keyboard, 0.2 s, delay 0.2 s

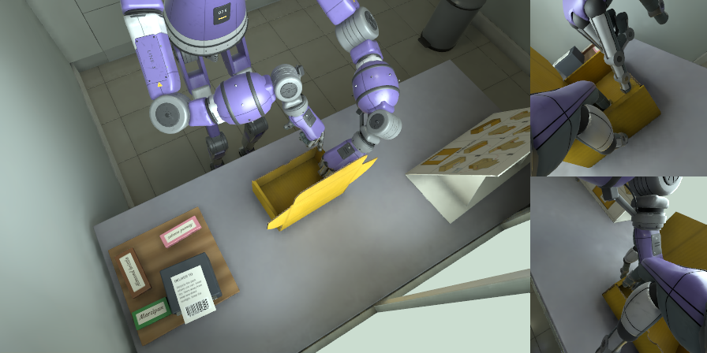R 136 841 514, -14 99 9, 84 16 -52, 72, tips 15 -12 123, 14 107 123, 6 44 74, -10 40 66. L 218 909 444, -4 100 -2, 90 5 44, 5, tips 15 -38 123, 21 -58 125, 4 -58 124, -12 -56 120. Base. Camera 935, 2 91 42, 100 -3 0

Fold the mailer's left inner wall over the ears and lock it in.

R> x1 index 1 -1 0 L> x5
